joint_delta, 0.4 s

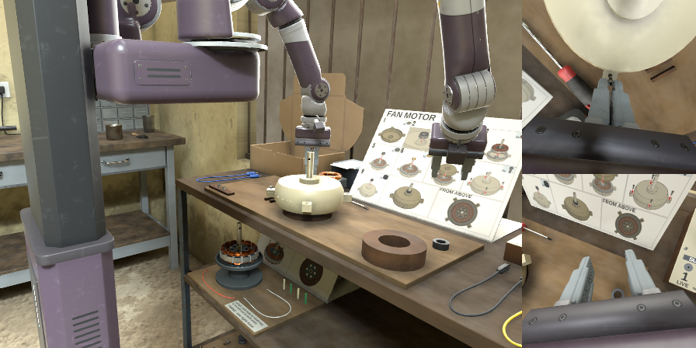R joints 26 71 -8 101 103 35 22, 554 -296 168, 55 35 -76, 54 -84 0, 46. L joints -15 63 21 69 0 26 60, 500 70 102, 0 0 -100, -71 70 0, 8. Torso joints 879. Base. Camera -242 -705 352, 57 78 -24, 81 -59 1

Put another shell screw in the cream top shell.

L499519499486500495501492 B500500500
